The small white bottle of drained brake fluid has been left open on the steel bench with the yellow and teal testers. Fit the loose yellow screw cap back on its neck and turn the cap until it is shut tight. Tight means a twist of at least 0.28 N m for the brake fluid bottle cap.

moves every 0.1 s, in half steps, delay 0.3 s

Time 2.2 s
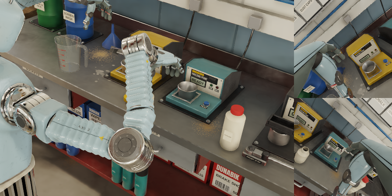C534 R521667521500600500558500581108t516523626i525655627m507655627r489656622l472656603e500659424 L460658611500600500442500419108t516477626i525345627m506345627r489344622l472344603e372645599

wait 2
Lr499512503l500503502
Lr499548501l502530515
Li501500500r500579477l507571508
Lr501574452l509587472
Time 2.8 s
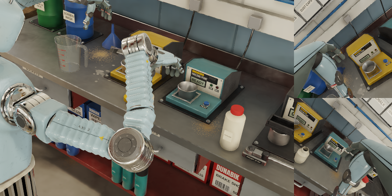C534 R521667521500600500558500581108t516523626i525655627m507655627r489656622l472656603e500659424 L460658611500600500442500419108t516477626i525345627m506345627r488347623l472345604e372645599

Lr502542452l504559448
Lr501513473l501522456
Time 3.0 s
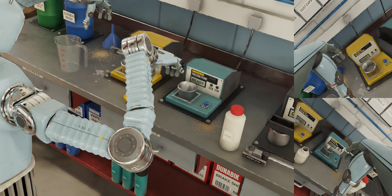C534 R521667521500600500558500581108t516523626i525655627m507655627r489656622l472656603e500659424 L460658611500600500442500419108t516477626i525345627m506345627r488395621l475379618e372645599

Lr501502495l501503482
Lt500500499r501501497l502500497
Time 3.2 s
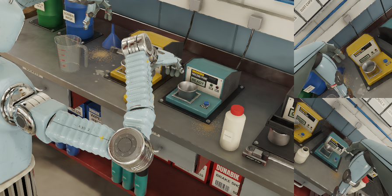C534 R521667521500600500558500581108t516523626i525655627m507655627r489656622l472656603e500659424 L460658611500600500442500419108t516477626i526345627m506345627r489431589l479431597e372645599

Ll501500497
Rt500503500i500496500m500497500r500497500l500498502 Lt500497500i500504500m500504500r500500497l501499495
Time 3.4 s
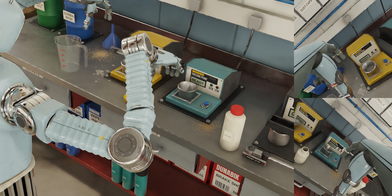C534 R521667521500600500558500581108t516523626i525655627m507655627r489656622l472656603e500659424 L460658611500600500442500419108t516477627i526345627m506345627r490437574l478439568e372645599

R500508506504502504500t500508502i500488500m500488500r500488500l501491503 L506510496t500493502i500512500m500512500
R501518514511504509500t500510502i500488500m500488500r500488500l500491503 L514526491t500490502i500512500m500512500l501500498
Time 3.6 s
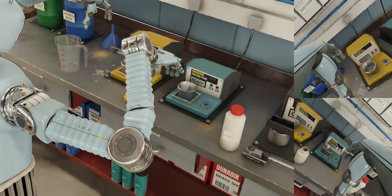C534 R521667521500600500558500581108t516523626i525655627m507655627r489656622l472656603e500659424 L460658611500600500442500419108t516476626i526345627m506345627r490437574l479440567e372645599

R501528524517506517500t500508501i500501500m500501500r500495500l500497500 L521542487t500490500i500512500m500512500
R502536530523508523500t500508502i500495501m500498500r500498500l500499499 L527552485t500487500i500512500m500512500
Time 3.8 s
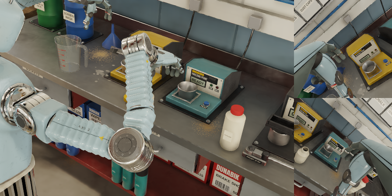C534 R521667521499600501559500581107t516526627i525650628m507651627r489651623l472652606e500660424 L461659611500600500442500419107t516474627i526350628m506350627r490437572l479439563e372645599

R502540532525508523500t500502499i500498500 L529556482i500511500m500512500
R500542534525508523500t500504501i500497500m500498500l500498500 L529558480i500505500m500505500
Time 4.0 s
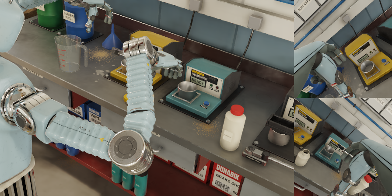C534 R521670524493599508561499580096t516532628i525645627m507645627r489644622l472647606e500663424 L463663609500600500442500419092t516466628i526358627m506358627r490437572l479439563e374648599

R500540534525510523500t500510500i500494501m500496500 L529558480t500495498i500503500m500503500
R500540534525510523500t500501499i500499500m500499500 L529558482t500497499
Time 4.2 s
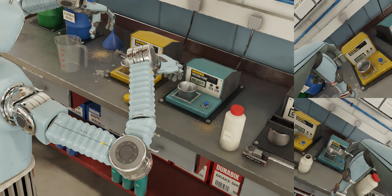C534 R521675528484597517563497577092t516535629i525642628m506645627r489644622l473646606e500668424 L466669607500600500442500419078t516461629i526367627m506366627r490437572l479439563e376651599

R502542534525508523500t500503500i500495500m500496500 L529558482t500496500
R502542534525508523500t500494499i500502499m500499500 L529558482t500499500i500501500m500502500
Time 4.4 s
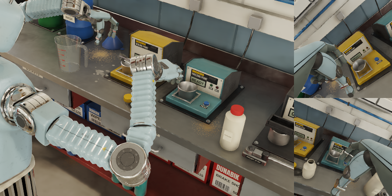C534 R521678532478594525566495575091t516536629i525643628m506644627r489644622l473646606e500671425 L469674606500600500442500419073t516458628i526368627m506368627r490437572l479439563e378653598

R500542532525510525500t500501499i500498500m500498500 L529558482t500496500i500504500m500504500r500500497l501500498e522526493
R500542534525510525500t500497498i500504499m500501500 L527558483t500499500i500501500m500501500r500500499l501500500e520526493
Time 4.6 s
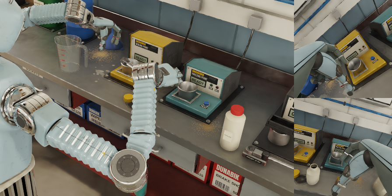C534 R520684537469588537569494572086t516538628i525640628m506642627r489644622l472646606e499681426 L473683603500600500442500419069t516455628i526369627m506369627r490437572l479439563e382658598

R500542534525510523500 L527558483t500499500i500499500m500499500r500500501e522530491
R500542534525510523500m500502500 L527560483e523532489
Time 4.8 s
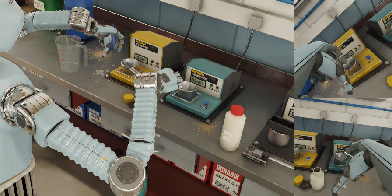C534 R520688541462580546572494569087t516537628i525640628m506641627r489644622l472646606e498689427 L477689601500600500442500419067t516454628i526370627m506371627r490437571l479439562e385661597

R498544534525510523500i500501500m500501500 L527558483e523532487
R498544534525510523500 L527560481e523532487
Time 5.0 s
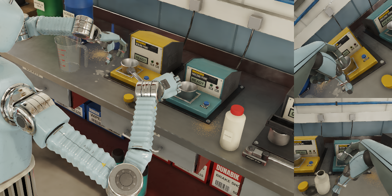C534 R520693546457572555575494566088t516536627i525642627m506642627r489644622l472646606e495697429 L480696599500600500442500419065t516452628i526371627m506371627r491437571l479439562e387664596

R498544536525508523500 L527560483
R500544536525508523500 L527558485
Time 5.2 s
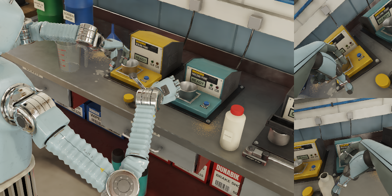C534 R520696549454564562578495563090t516536627i525642627m506642627r489644622l472646606e494701430 L482701598499600500442500419066t516452628i526370627m506370627r491437572l479439563e389666595

R498538532521508521500 L525552485
R495532526519508517500 L521544485
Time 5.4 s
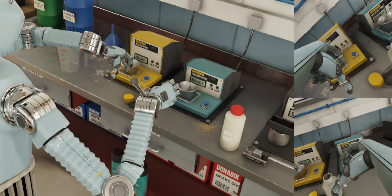C534 R520702555450551570580496559090t516536627i525643627m506642627r489644622l472646606e488713435 L486710595499600500442500419066t516452628i526370627m506370627r491437572l479439563e393671592

R497526520515506513500 L515532489
R499520514511504509500 L510524493
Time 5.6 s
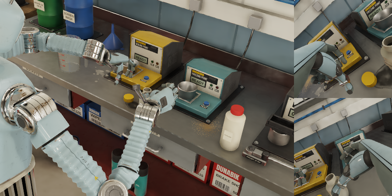C534 R519706559449540576582498557090t516536627i525643627m506642627r489644622l472646606e483719439 L489716594499600500442500419066t516452628i526370627m506370627r491437572l479439563e396675590

R498510508504502506500 L506514496
hold
